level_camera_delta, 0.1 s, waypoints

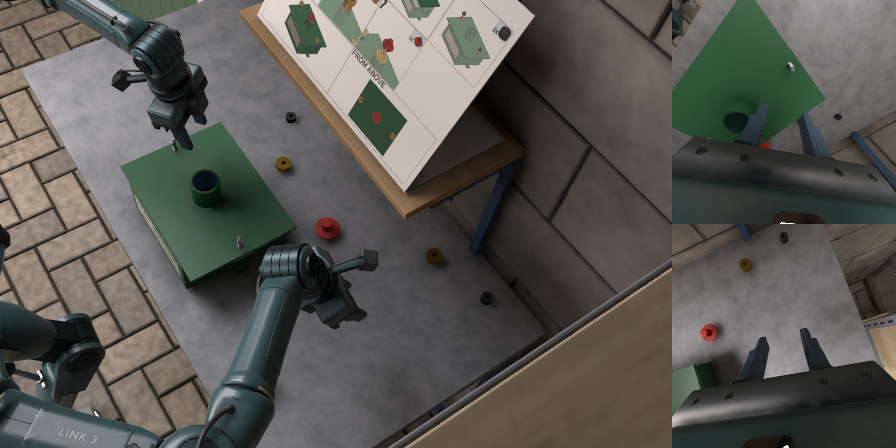R 84 1024 508, 45 87 21, 43 0 -90, 45. L -190 997 813, 13 99 9, 34 -13 93, 45. Base. Camera 1173, 5 84 53, 100 -6 0

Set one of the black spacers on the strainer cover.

R499500500500500500500 L498499513505517499500
